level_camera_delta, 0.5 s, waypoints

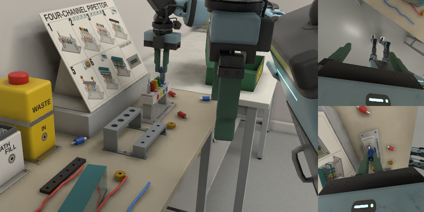R 21 360 1209, 0 100 1, 94 0 -35, 14. L 84 177 431, 0 100 0, 10 0 99, 110. Base. Camera 502, 1 38 93, 100 -4 0

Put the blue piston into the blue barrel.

R500511500500500500486 B500500500
